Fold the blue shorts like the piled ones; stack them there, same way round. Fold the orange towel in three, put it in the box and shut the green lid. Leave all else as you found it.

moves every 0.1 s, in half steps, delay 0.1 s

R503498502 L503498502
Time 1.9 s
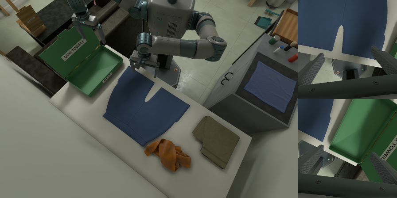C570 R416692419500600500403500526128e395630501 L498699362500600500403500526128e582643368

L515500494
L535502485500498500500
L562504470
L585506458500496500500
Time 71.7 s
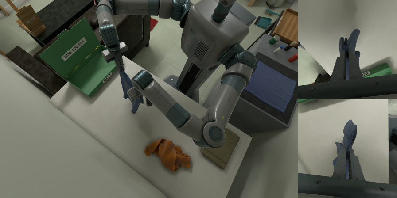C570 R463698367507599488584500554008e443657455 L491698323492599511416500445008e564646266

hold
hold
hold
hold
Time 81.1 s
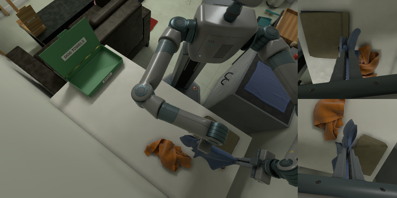C570 R575703260512599494547500588007e499657311 L621703236488599507453500412008e687650293

R545506459499514502500 L537504435498514499500
R543506462499514502500 L534504438498514499500
R539504467497512500500 L532502444498512499500
R531502474498510499500 L525502456497510500500
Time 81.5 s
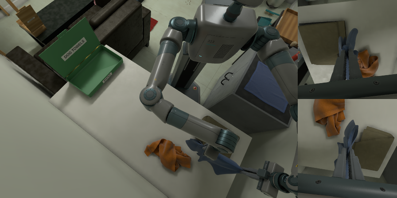C570 R583704253511599493554500584007e509656308 L627704224488599508446500416008e679649292

R523500480498508499500 L519500469497508500500
R513500490 L512498482
hold
R502498501
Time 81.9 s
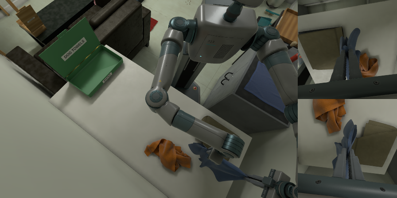C570 R588705249511599492558500581007e514656306 L631705217488599509441500419008e672648291

L501498506
L501498506498500499500
hold
hold
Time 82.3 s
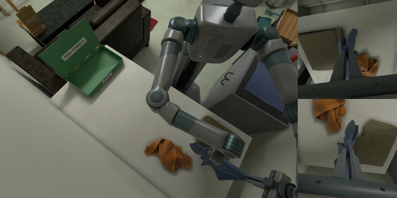C570 R588705248511599492559500581007e515656306 L631705217488599508441500419008e671648291

hold
hold
hold
hold
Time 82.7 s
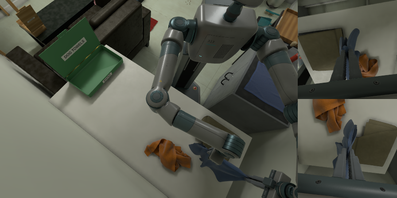C570 R588705248511599492559500581007e515656306 L631705217488599508441500419008e672648291

hold
hold
hold
hold
